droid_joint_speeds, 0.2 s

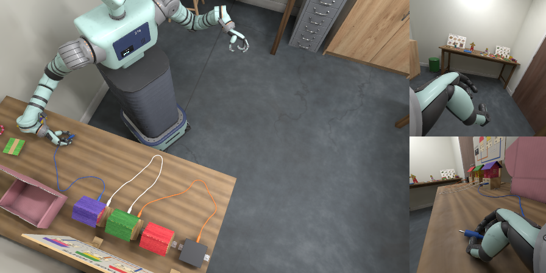R joints -35 19 54 98 136 -98 5, 136 -490 -1, 26 73 -64, 94 -33 0, 4, tips 16 24 92, 16 45 92, 5 38 53. L joints -2 31 36 138 74 -86 95, 419 377 201, 60 -60 -53, -71 -71 0, 17, tips 14 -19 90, 14 -60 92, 5 -37 63. Torso joints 223. Base. Camera 948 -325 1210, -28 26 -92, 67 74 0

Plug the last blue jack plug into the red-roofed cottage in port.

[0.00, 0.00, 0.00, 0.00, 0.00, 0.00, 0.00, 0.91, 0.001, -0.010, 0.001, -0.001, 0.012, 0.002, 0.000, 0.000, 0.000, 0.00, 0.00, 0.00, 0.00, 0.00, 0.00, 0.00, 0.79, 0.000, 0.000, 0.000, 0.000, 0.000, 0.000, 0.000, 0.000, 0.000, 0.000, 0.000, 0.000, 0.00]
